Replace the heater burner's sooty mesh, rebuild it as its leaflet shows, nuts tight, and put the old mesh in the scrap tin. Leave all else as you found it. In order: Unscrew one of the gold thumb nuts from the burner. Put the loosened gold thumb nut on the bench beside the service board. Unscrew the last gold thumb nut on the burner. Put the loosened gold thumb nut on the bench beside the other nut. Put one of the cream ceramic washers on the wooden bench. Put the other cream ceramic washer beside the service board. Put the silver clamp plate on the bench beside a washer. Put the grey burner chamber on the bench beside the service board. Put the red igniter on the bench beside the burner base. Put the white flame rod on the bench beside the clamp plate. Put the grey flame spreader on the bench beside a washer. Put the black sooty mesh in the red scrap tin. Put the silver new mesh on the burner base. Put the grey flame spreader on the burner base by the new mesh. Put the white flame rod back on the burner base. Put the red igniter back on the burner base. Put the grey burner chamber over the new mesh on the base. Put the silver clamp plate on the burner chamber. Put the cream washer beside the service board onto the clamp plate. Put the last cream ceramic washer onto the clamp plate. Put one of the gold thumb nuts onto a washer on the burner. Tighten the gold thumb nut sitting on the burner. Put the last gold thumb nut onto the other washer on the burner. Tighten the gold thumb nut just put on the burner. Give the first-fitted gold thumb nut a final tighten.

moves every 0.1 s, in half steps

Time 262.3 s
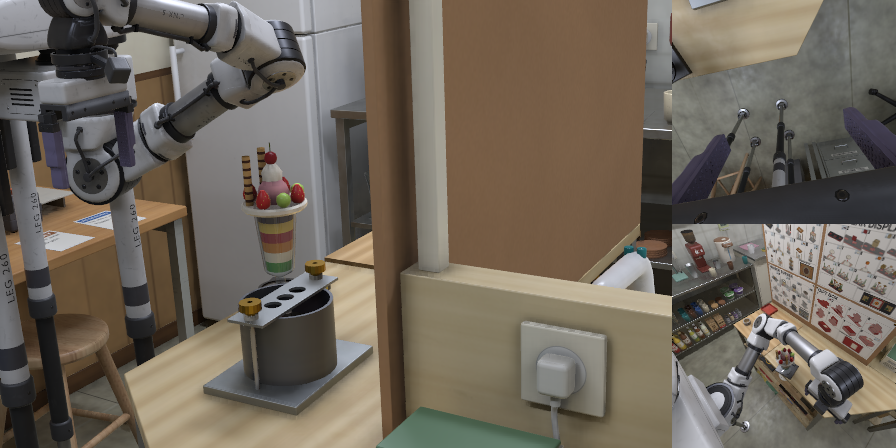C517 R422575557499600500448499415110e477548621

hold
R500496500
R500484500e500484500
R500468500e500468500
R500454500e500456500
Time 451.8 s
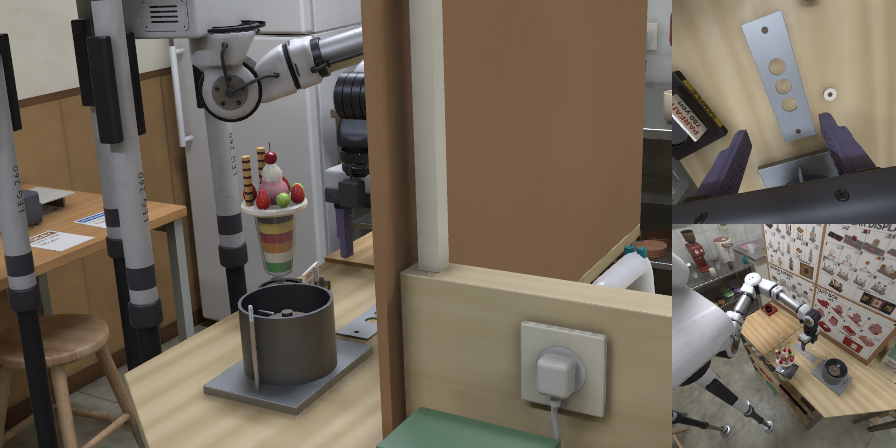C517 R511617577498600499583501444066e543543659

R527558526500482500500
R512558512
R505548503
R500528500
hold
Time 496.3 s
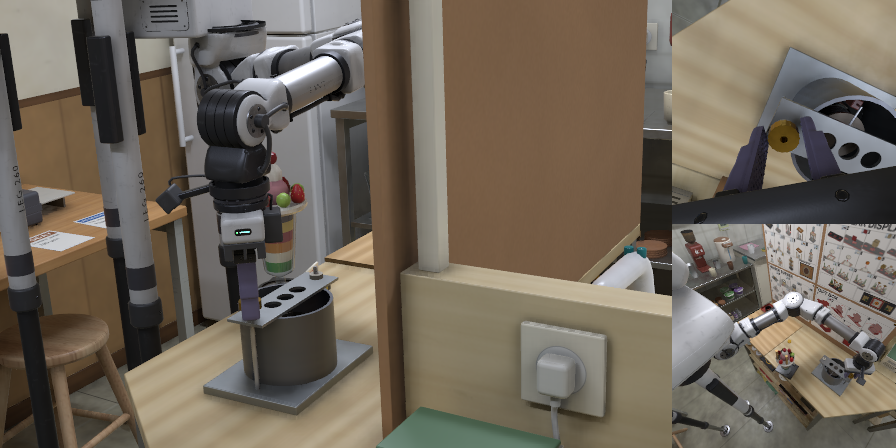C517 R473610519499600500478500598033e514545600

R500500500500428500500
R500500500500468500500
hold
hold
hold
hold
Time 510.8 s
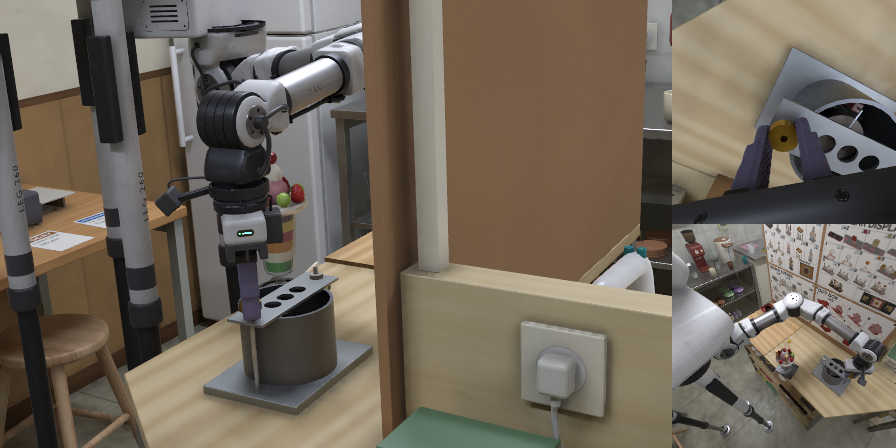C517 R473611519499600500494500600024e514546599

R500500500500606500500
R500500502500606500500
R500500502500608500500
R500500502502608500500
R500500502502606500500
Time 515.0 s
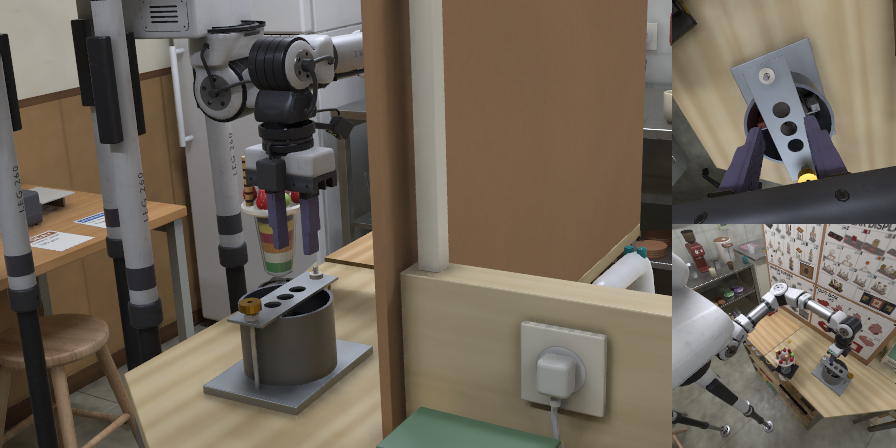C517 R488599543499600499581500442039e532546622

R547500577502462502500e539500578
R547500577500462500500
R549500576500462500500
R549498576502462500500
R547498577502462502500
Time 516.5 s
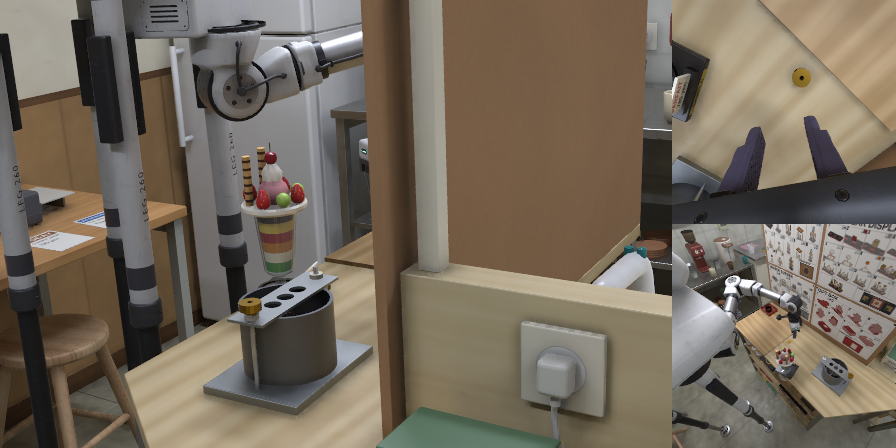C517 R524612602499600499592501540039e541549691

R527574546500478500500
R517572525500486500500
R506562511
R503548504
R498528500
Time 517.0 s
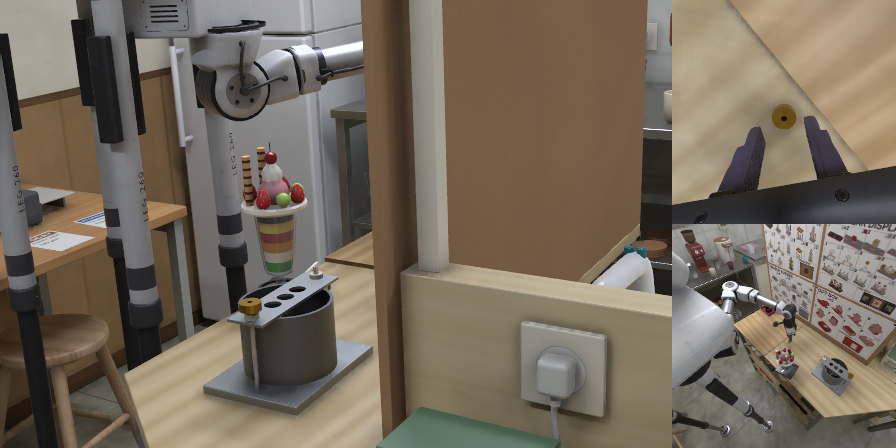C517 R528629609499600500586501550039e540557697

hold
hold
hold
R502518500
R504536499
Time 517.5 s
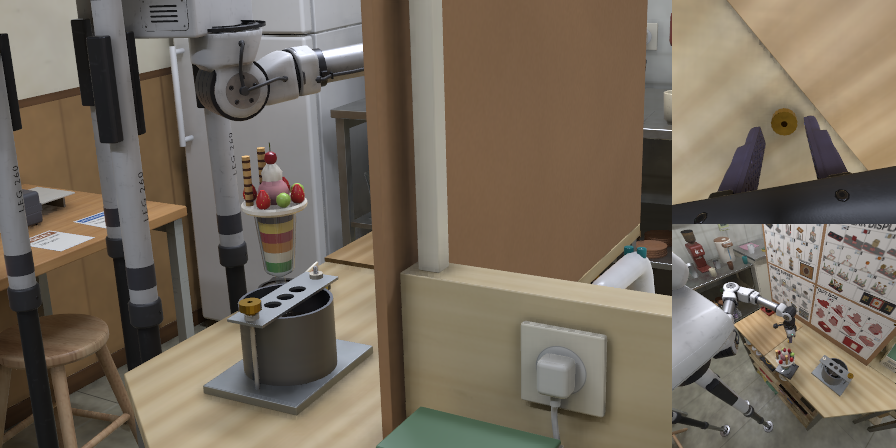C517 R528633609499600500586501550039e541558697

R502542500
R500532498
R500518500
R500506500
hold
R500500500500500500461
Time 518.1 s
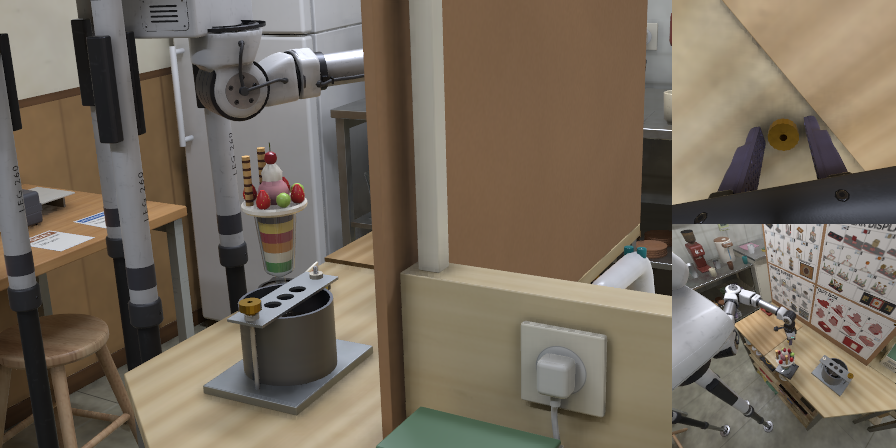C517 R528639609499600500586501550039e541562696

R500500500
hold
hold
hold
hold
R500496500
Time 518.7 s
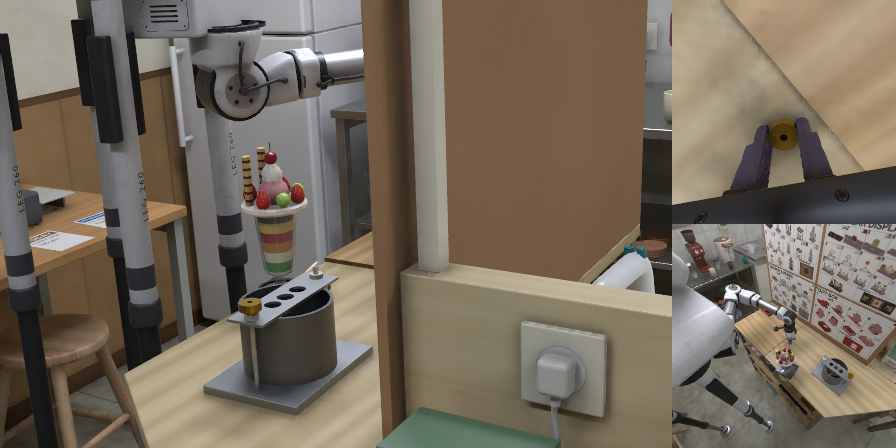C517 R528639609499600500586501550025e541561696

R500478500
R500458498500498500500
R492444487500490500500
R483440473500480500500
R474448458500470500500
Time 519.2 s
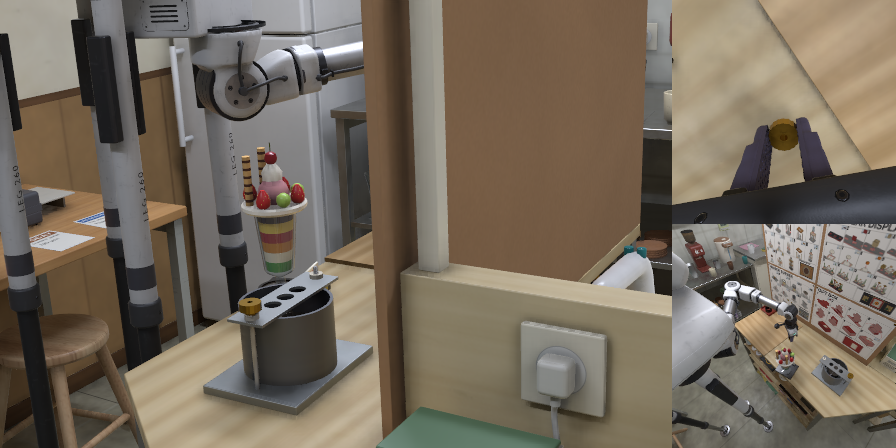C517 R526627605499600500581501558025e541556694

R471458452500464500500
R469462451500462500500
R469464451500462500500
R469464451500462500500
R469464451500462500500
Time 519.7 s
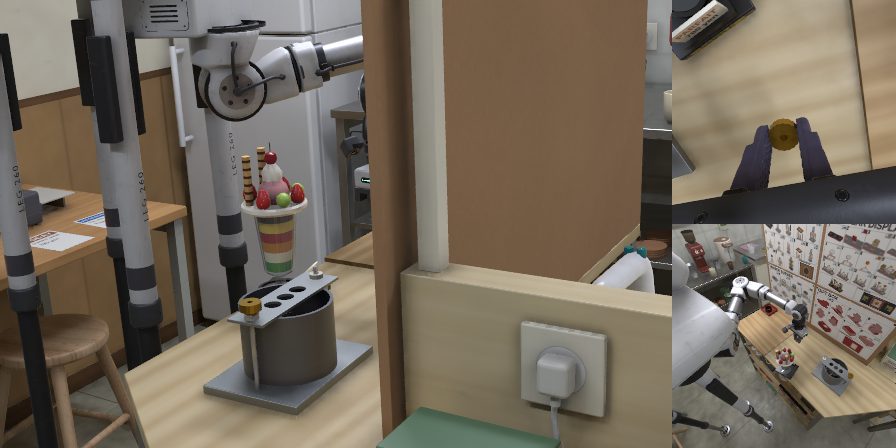C517 R518617592499600500557501582025e544550679

R469462451500462500500
R469464451500462500500
R468464449500462500500
R469464451500462500500
R471464451500462500500
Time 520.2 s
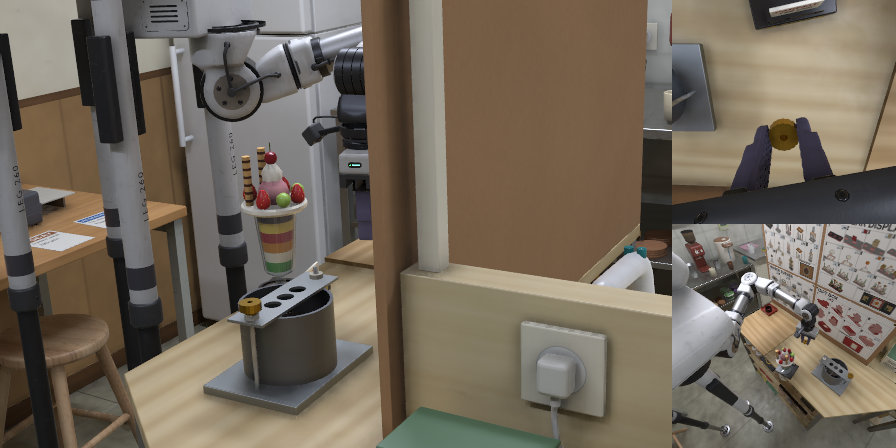C517 R510607580499600500525500597025e543543664

R469464451498462500500
R469464451498462500500
R469464451500462500500e486478444
R469462451500462500500
R469464451500464500500e486492444
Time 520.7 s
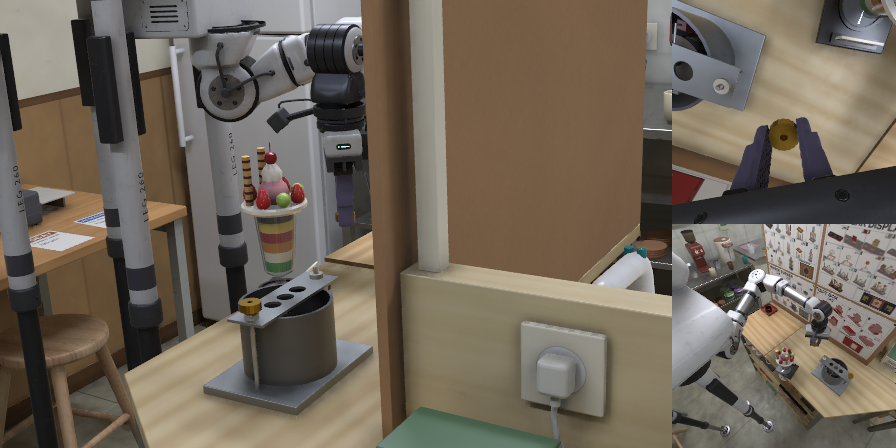C517 R501598567499600500491500600025e540536650

R469464451500464500500e487502441
R469464451500462500500e485500442
R469464451500462500500
R469470453500464498500
R475496462500470500500
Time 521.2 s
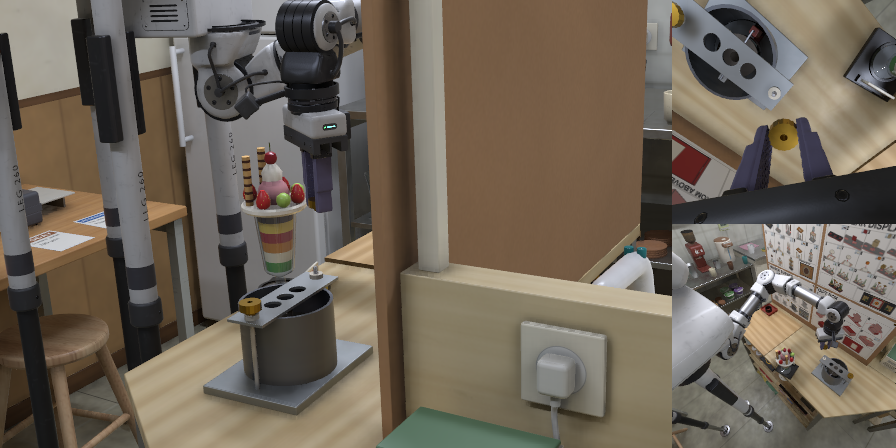C517 R493589554499600500459500591025e535533635

R483526473498478500500
R493544485498488500500
R497542494
R498526500
R500510500
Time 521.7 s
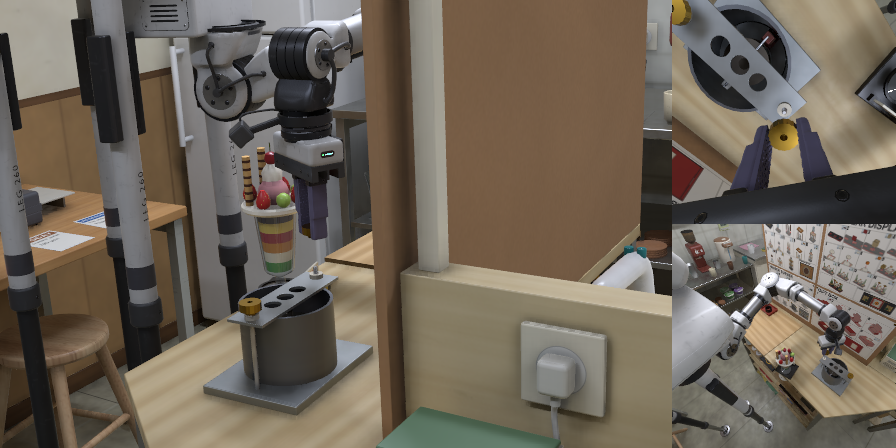C517 R492598551499600499452500588025e534535631

hold
R500500500
R500504500
R500520502
R500536502502500500500
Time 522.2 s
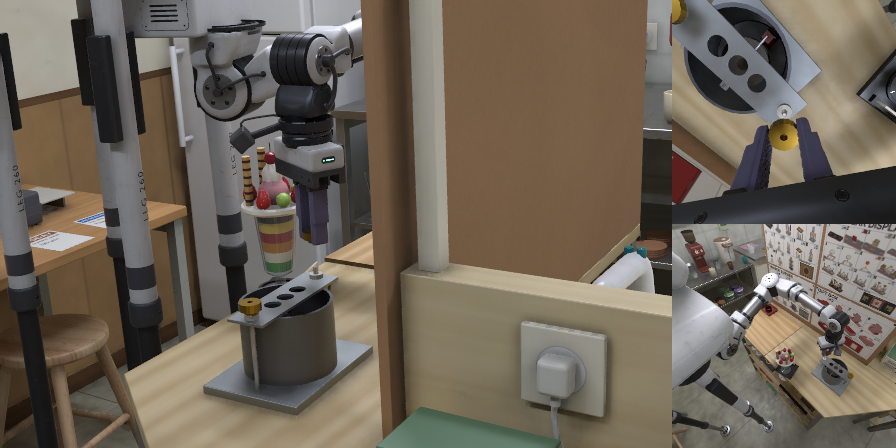C517 R492601552499600499452500588025e534536631

R500544502
R500542500
R498532500
R500522500
R500512500
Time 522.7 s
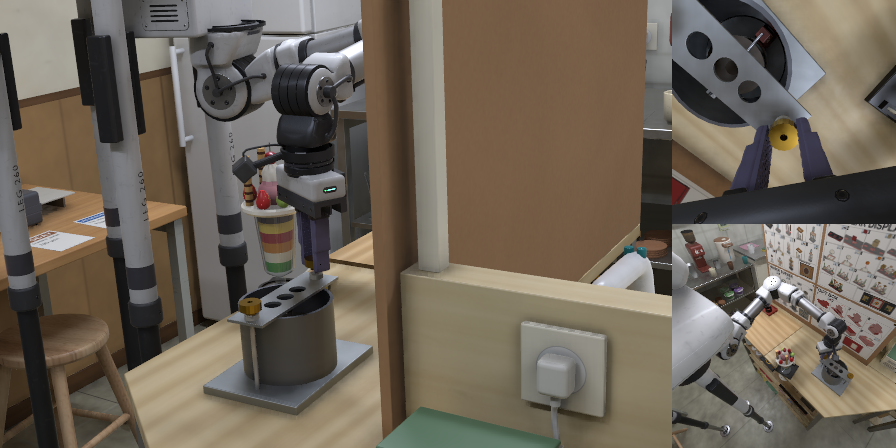C517 R492609552499600500452499588025e535540630

R500504500
hold
hold
R500500500
R500502500500508500500
R500504500500546500500
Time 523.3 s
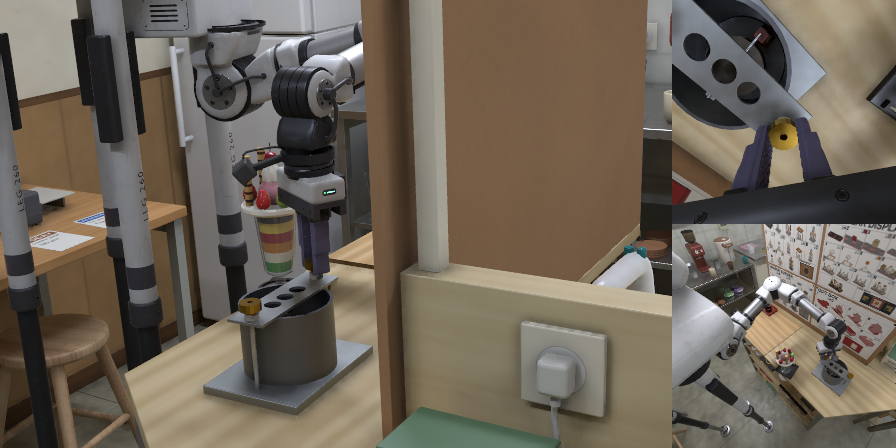C517 R492610552499600500457500590024e535541630

R500504500500588502500
R500504500500612502500e508532499
R500504500500618500500
R500504502500618500500
R500504502500618500500
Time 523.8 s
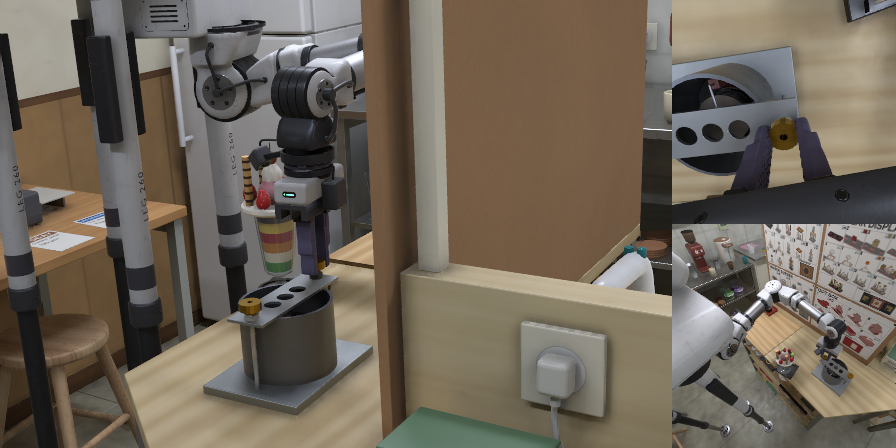C517 R492610551499600500552501586024e537546629

R498504502500618502500
R498504502500618502500e506532499
R500504502500618502500
R500504502500618500500
R500504502500618500500
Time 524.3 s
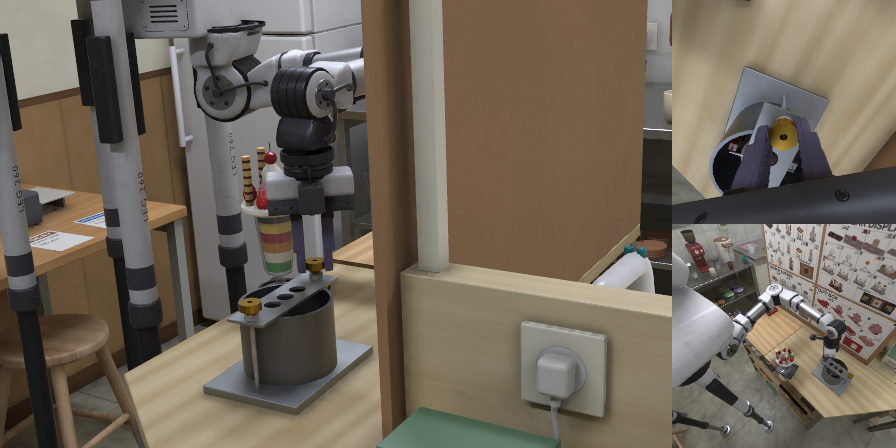C517 R492610551499600499600501498024e537552629

R500504502500618500500
R500504502502618500500
R500504502502618502500
R502504502502618502500e502522498
R502504502500618500500
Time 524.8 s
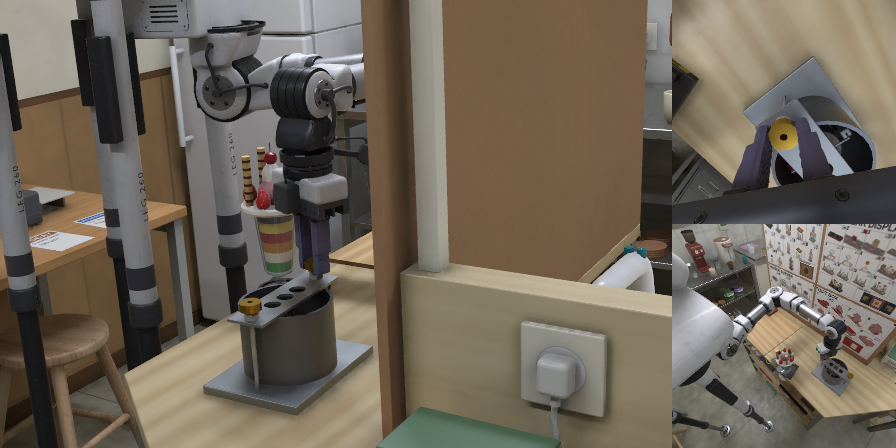C517 R491610551499600500548500412024e538556628

R502504502500618500500
R502504502500618500500
R502504502500618500500
R502504502502618500500e502520500
R502504502502618500500
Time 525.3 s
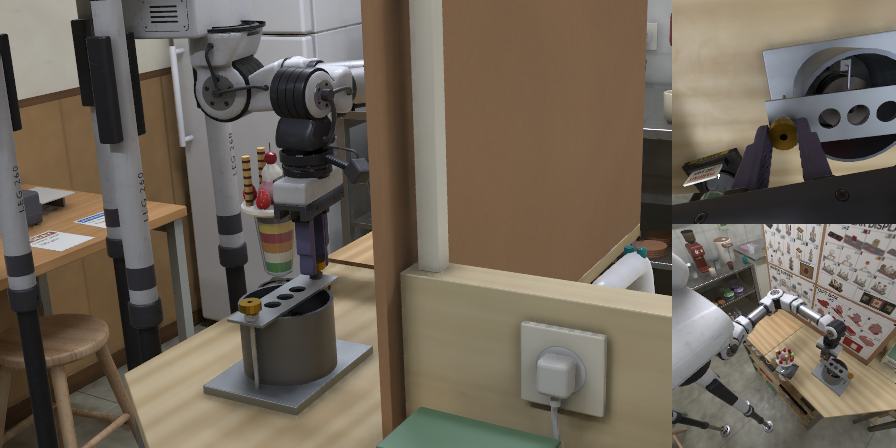C517 R491610552499600500448499414024e538559628

R502504500500618502500
R502504500500618500500
R502504500500618500500
R502504500500618500500
R502504500500610500510
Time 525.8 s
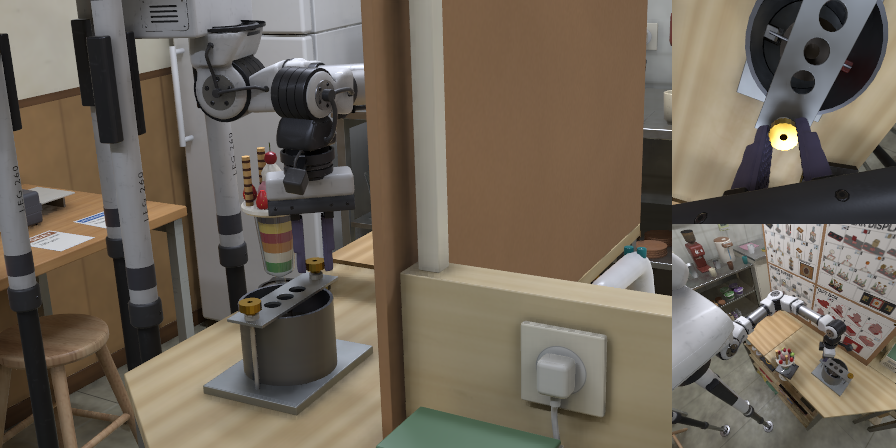C517 R492610552499600500400499502024e538561628

R500504500500572500509
R500504500500522500500
R500504500500460500500e500504500
R500502500500412500500
R500500500500388500500
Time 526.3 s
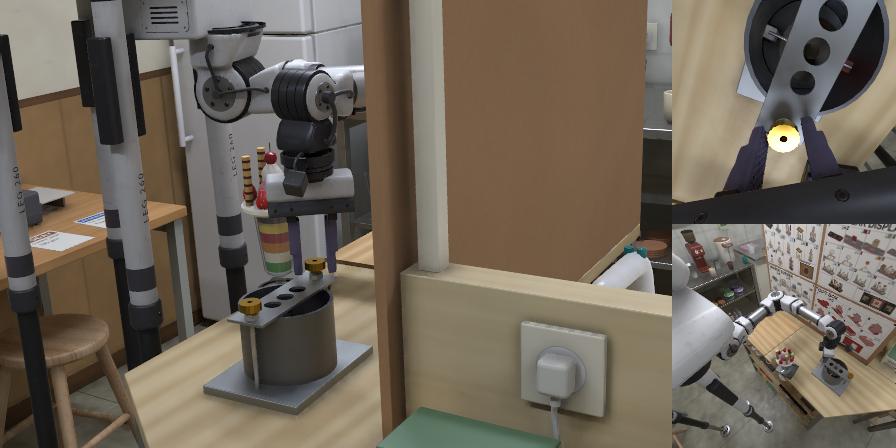C517 R492610552499600500402499482033e538562628

R500500500500384500500
R500500500502384500500
R502500500502384500500e500494500
R500498500500384500500
R500500500500384500500
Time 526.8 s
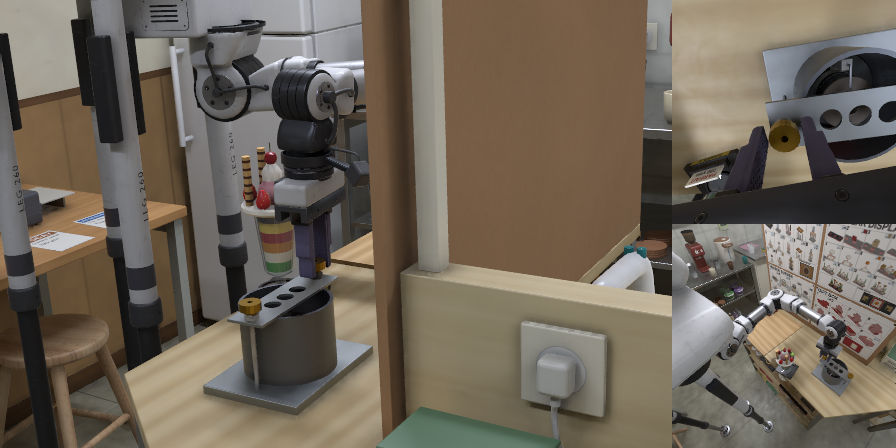C517 R492610552498600500466500406033e538560628

R500500500500384498500
R500500500500382498500
R500500500500384500500
R500500500500384500500
R500500500500384500500
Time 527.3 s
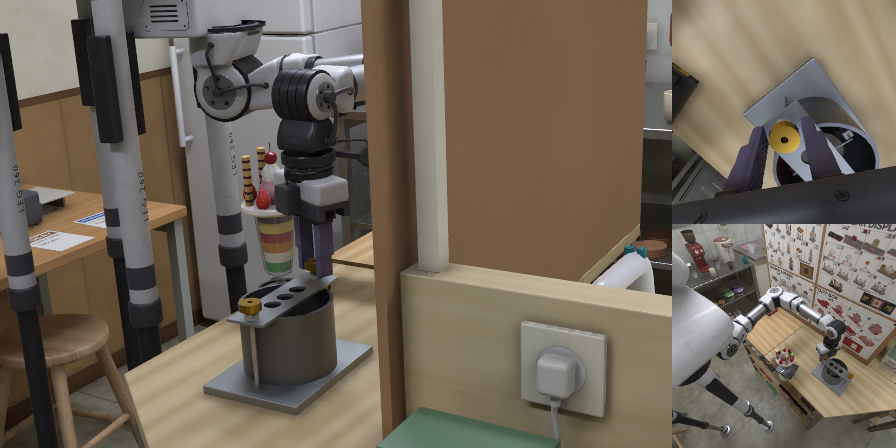C517 R492610552499600500564501423033e538556629

R500500500500384500500e498492498
R500500500500384500500
R500500500500382500500
R500500500500382500500
R500500500500384500500
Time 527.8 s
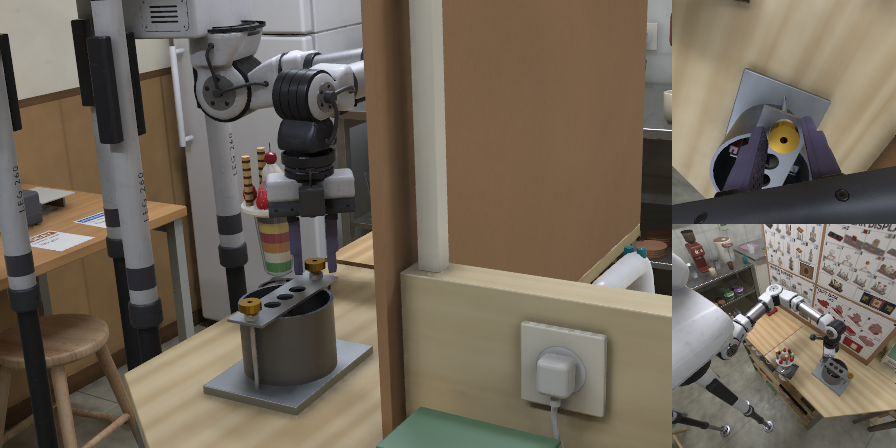C517 R492610552498600500598502517033e538553629

R500500500502384498500
R500500500502384500500
R500500500500384500500
R502500500500384498500
R500500500500384498500
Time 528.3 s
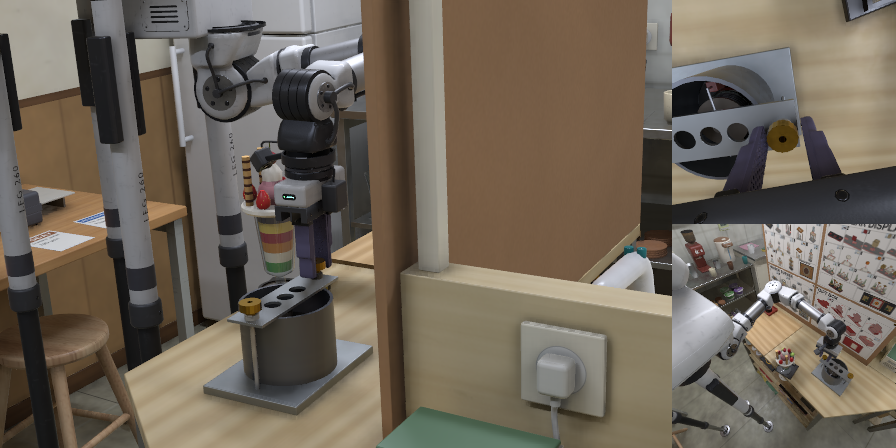C517 R492610552499600500535500594033e537547629

R500498500500384500500e496482501
R500498500500384500500
R500500500500390500467
R500500500500428500500
R500500500500470500500
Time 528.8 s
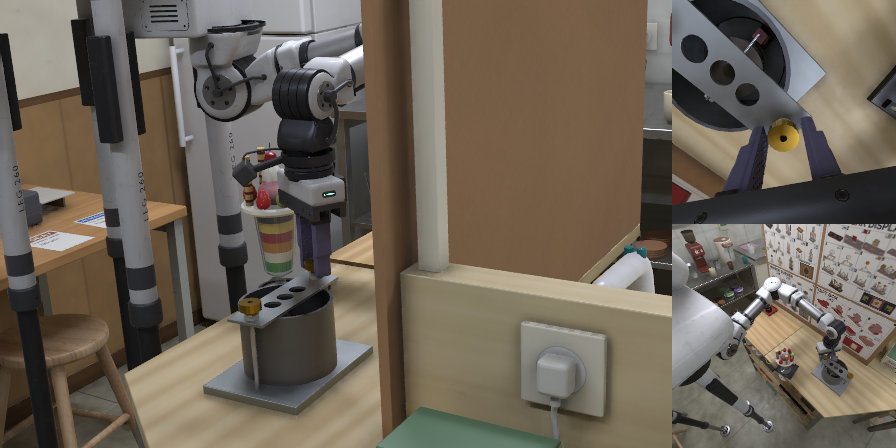C517 R492610552499600500454500589033e535542630

hold
hold
R500500500500500500500
hold
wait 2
R500500500500546500500
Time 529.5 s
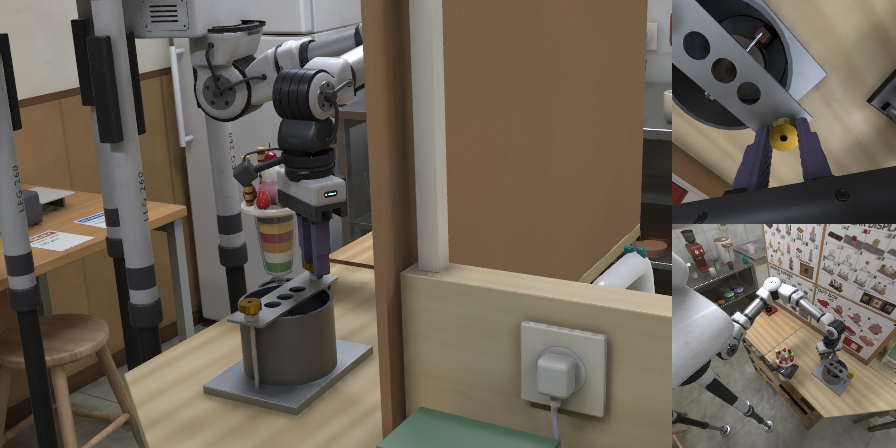C517 R492610552499600500455500589024e535542630

R500500500500592500500
R500500500500614500500
R498500500500616500500e508530501
R498500500500618500500
R498500502500618502500
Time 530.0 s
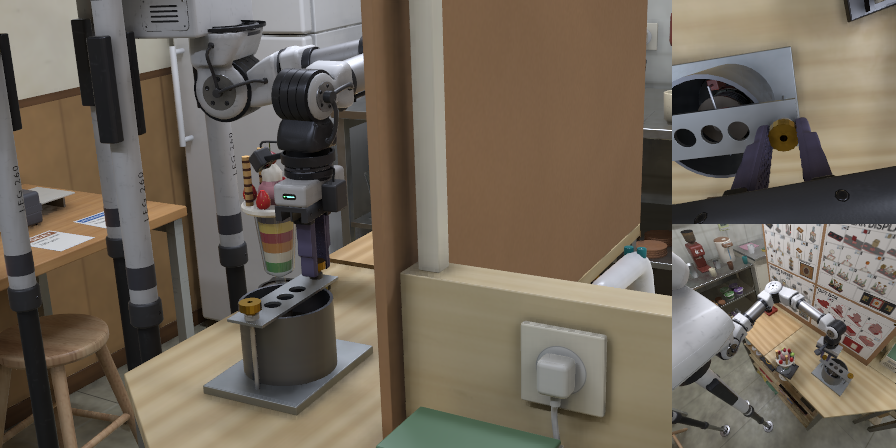C517 R492610551499600500552501585024e537548629

R498500502500616502500
R498500502500616502500
R498500502500618502500
R500500502500618502500
R500500502500616502500e504522501
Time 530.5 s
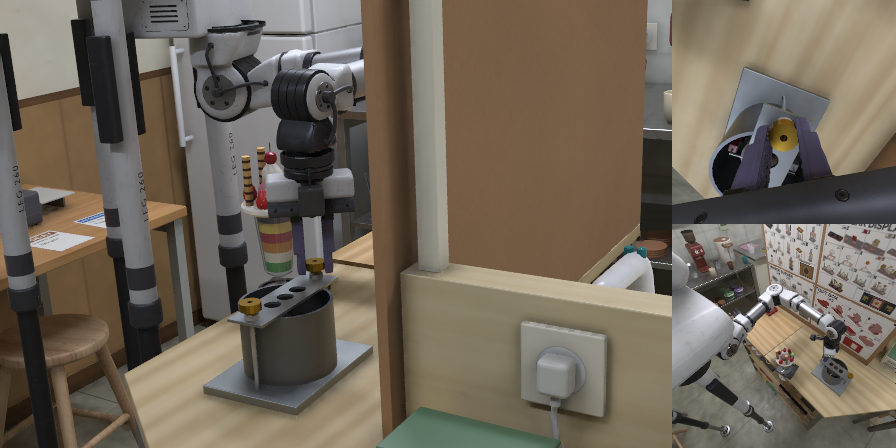C517 R492610551499600500600501497024e537552629

R500500502500616502500
R501500504500618502500
R501500504500618502500
R500500502500616502500e502520500
R502500502500616502500
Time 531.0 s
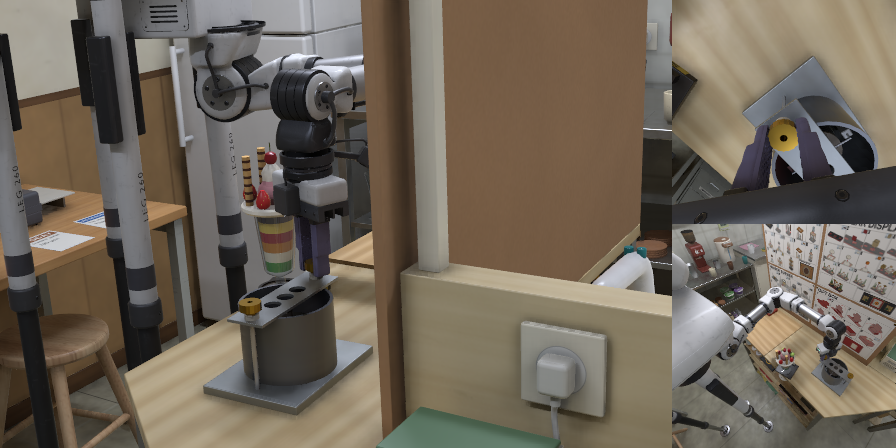C517 R491610551499600500548500412024e538556629

R502500502500616502500
R502500502500616500500
R502500502500616500500
R502500502500618500500e499516496
R502500502500618500500
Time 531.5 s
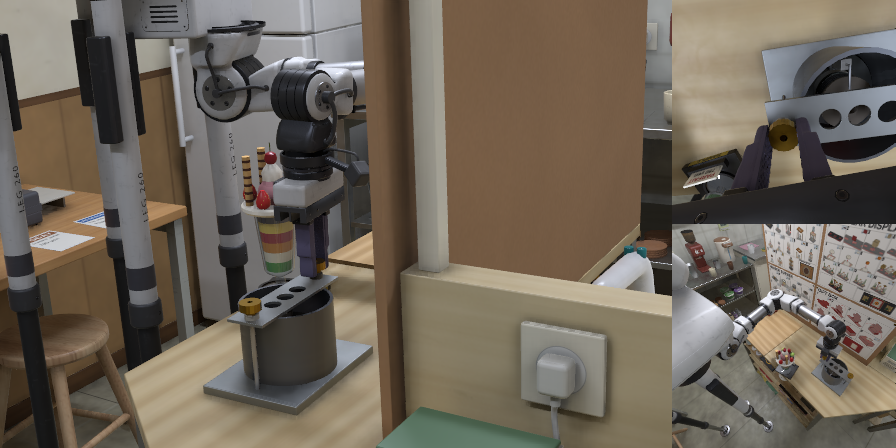C517 R491610552499600500447499415024e538560628

R502500500500616500500
R502500500500616500500
R502500500500616500500
R502500500500616500500
R502500500500610500510e500514498
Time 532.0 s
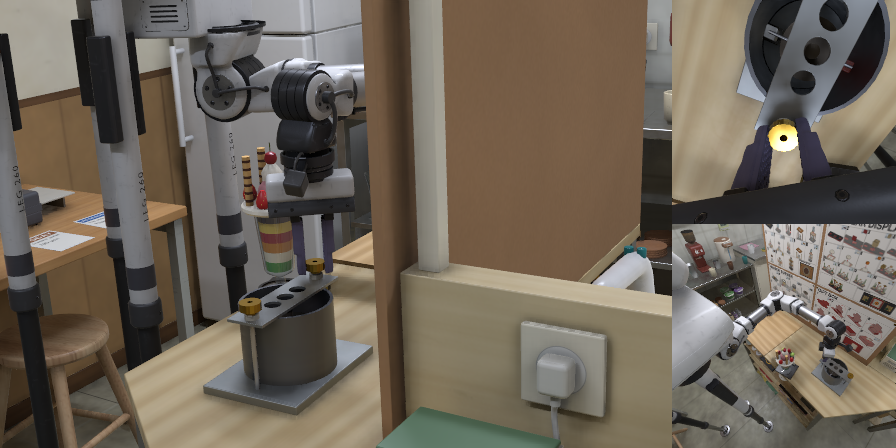C517 R492610552499600500400499502024e538562628

R500500500500572500509
hold
hold
hold
hold
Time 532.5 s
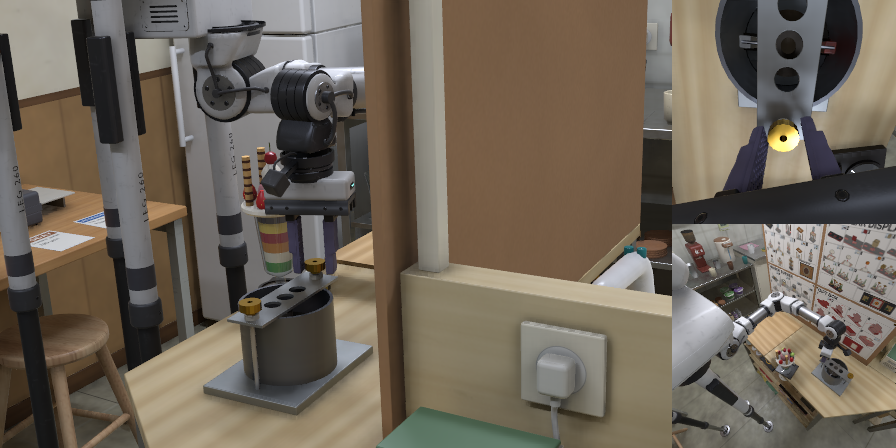C517 R492610552499600500403499523033e538563628

R500500500500492500500
R500500500500454500500
R500500500500412500500
R502500500500390500500
R500500500500384500500
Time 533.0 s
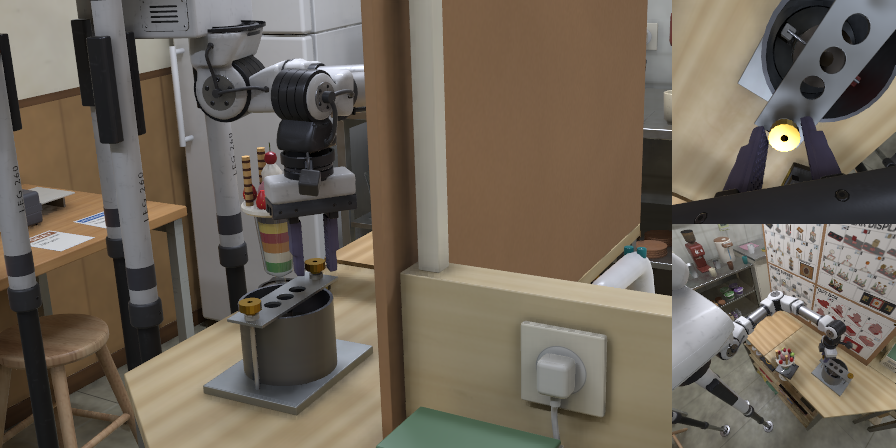C517 R492610552499600500407499462033e538562628

R500502500500382500500
R500500500500384500500
R500500500500384500500
R500500500500384500500
R500500500500384500500
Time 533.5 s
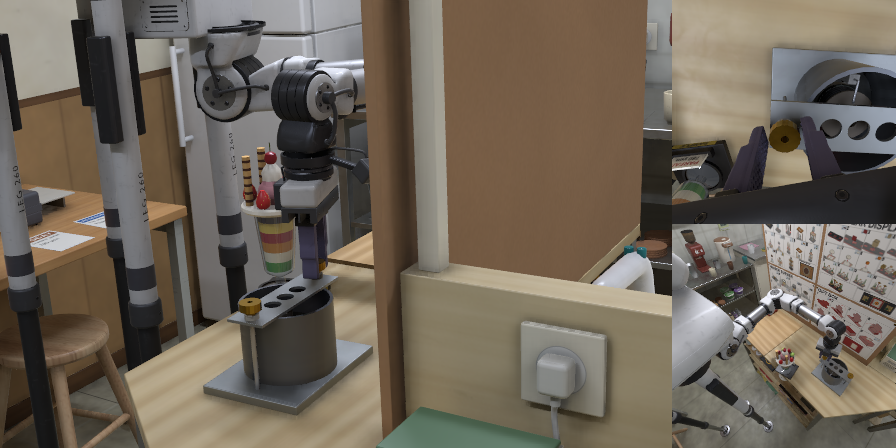C517 R492611552499600500486500401033e538559629

R500500500500384500500
R500500500500384500500e500494502
R500500500500384500500
R500500500500384500500
R500500500500382500500
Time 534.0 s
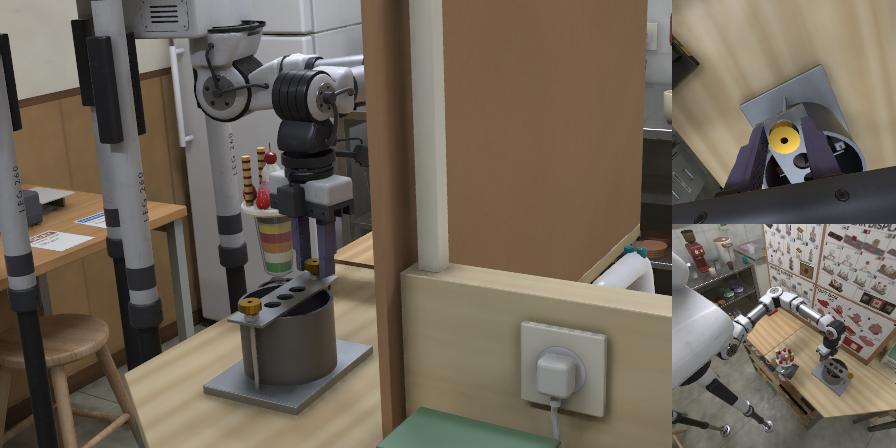C517 R492611552499600500579501438033e538556629

R500500500500382500500
R500500500500384500500
R500500500500384500500
R500500500502384500500
R500498500502384500500
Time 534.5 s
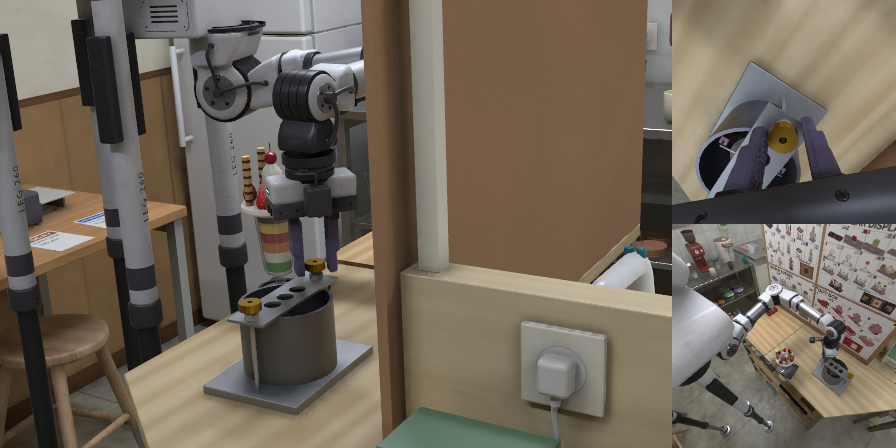C517 R492611552498600500593501537033e538552629

R500500500500384500500e498488500
R500500500500384498500
R500500500500384498500
R500498500500384500500
R500500500500384500500
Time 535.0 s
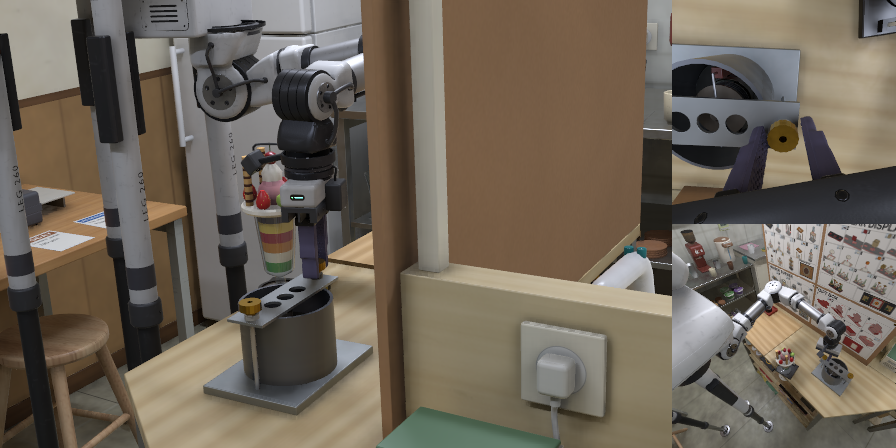C517 R492610552499600500515500599033e537547630

R500500500502384500500
R500500500502390500467
R500500500500428500500
R500500500500468500500
hold
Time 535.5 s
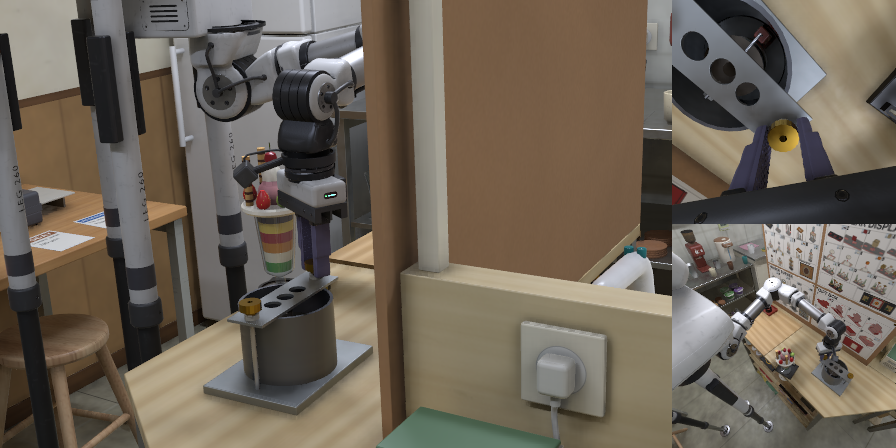C517 R492611552498600500452499588025e536542630

hold
hold
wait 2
R500500500500548500500
R500500500500594500500
R500500500500614500500e508530501
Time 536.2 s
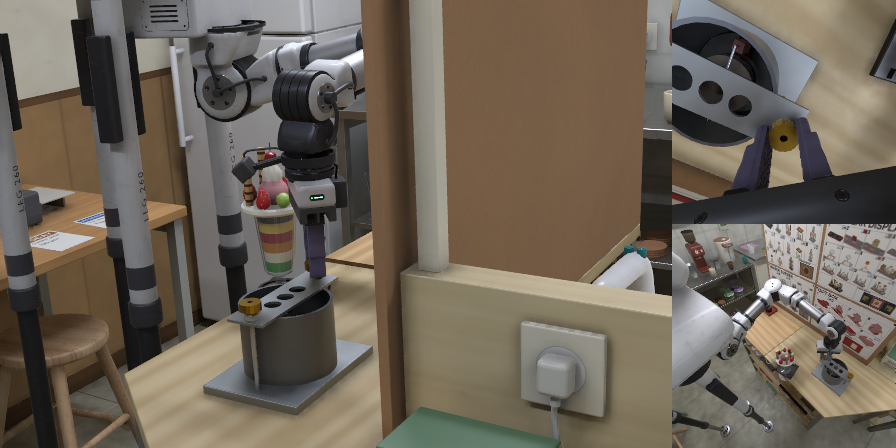C517 R492611552499600500492500600024e536544629

R500500500498616500500
R498500500498618502500
R498500502500618502500
R498500502500616502500
R498500502500616502500
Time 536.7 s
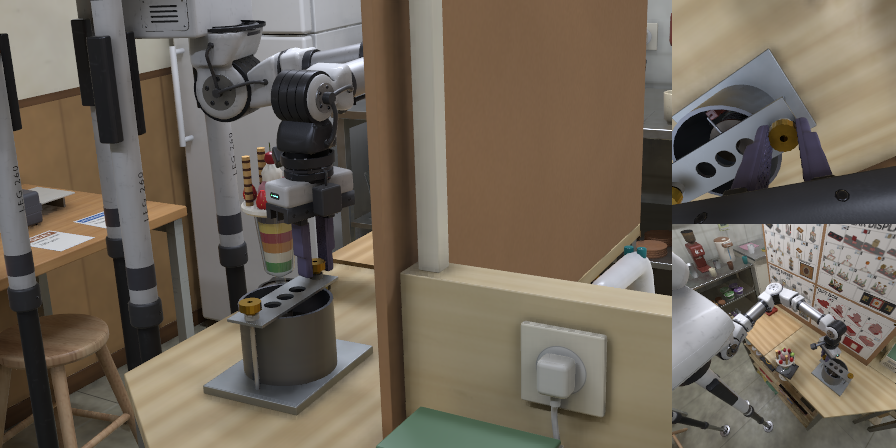C517 R492611551499600500582501557024e537550629

R500500502500616502500
R500500502500618502500e504522501
R500500502500618502500
R500500502500616502500
R500500502500616502500
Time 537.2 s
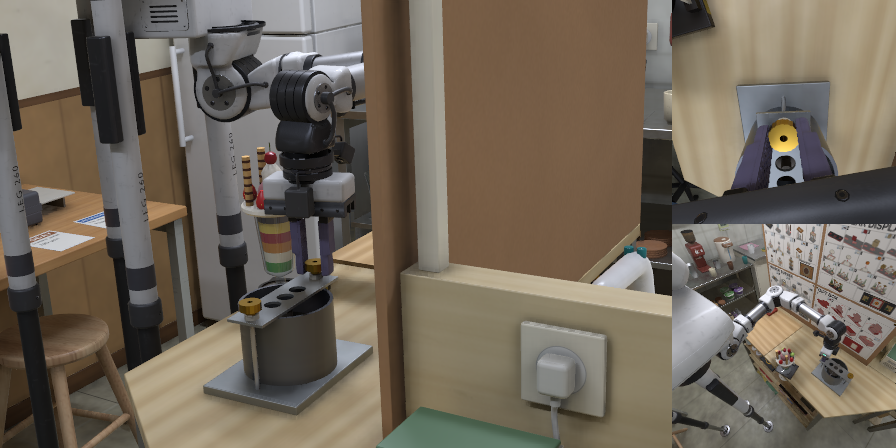C517 R492611551500600500590500457024e538554629

R500500502500616502500e502524498
R500500502502616502500
R502500502502618502500
R502500502502618502500
R502500502502616502500
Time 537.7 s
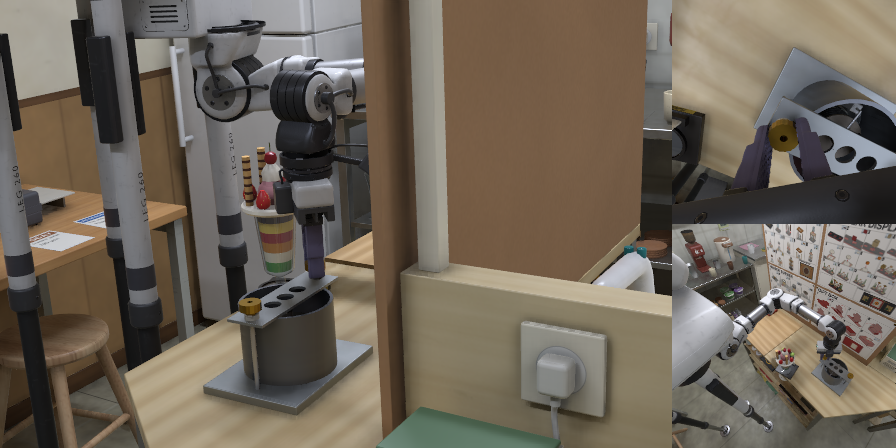C517 R491611551499600499507500400024e538558628

R502500502502616502500
R502500502500616502500
R502500502500616500500e500514498
R502500500500616500500
R502500500500618500500
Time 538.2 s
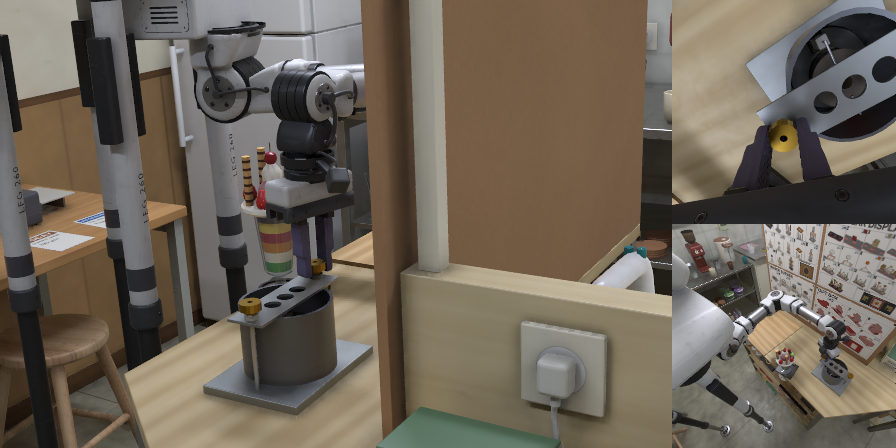C517 R492611552499600500418499443024e538561628

R502500500500618500500
R502500500500616500500
R500500500500608500510
R500500500500570502509e500510498
R500500500500528502500
